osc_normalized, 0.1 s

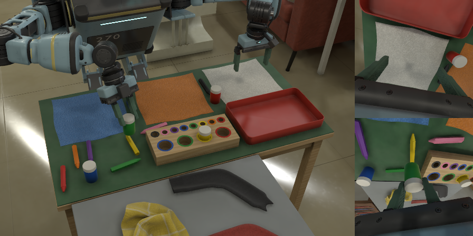R 588 -102 888, 43 15 -89, -35 94 -1, 38. L 449 396 883, 0 0 -100, 0 -100 0, 110. Base. Camera 1518 -305 1731, -70 27 -67, 35 94 1

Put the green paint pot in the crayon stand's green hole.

[0.054, 0.118, -0.004, 0.000, 0.000, 0.000, 0.38, 0.000, 0.000, 0.000, 0.000, 0.000, 0.000, -1.00, 0.000, 0.000, 0.000]
